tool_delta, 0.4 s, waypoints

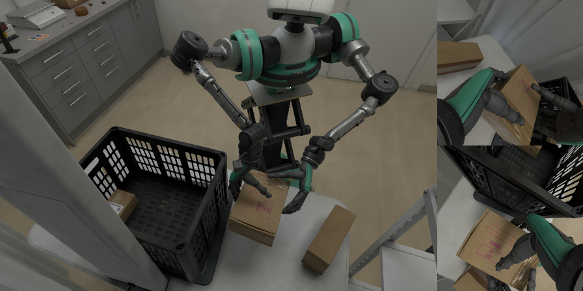R 64 690 412, 45 81 -39, -78 56 27, 96, tips 15 -12 123, 21 107 124, 4 108 125, -13 107 121, -28 104 102. L 151 698 427, -95 25 -20, -29 -40 87, 96, tips 15 12 123, 21 -106 124, 3 -108 125, -13 -106 121, -28 -104 102. Camera 934, -4 73 68, 100 6 0

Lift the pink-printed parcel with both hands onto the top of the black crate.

R503429414505499498493t500500500i499489503m500485502r500494502 L586568473496502500493t500500500i500508503m501515503r501505501
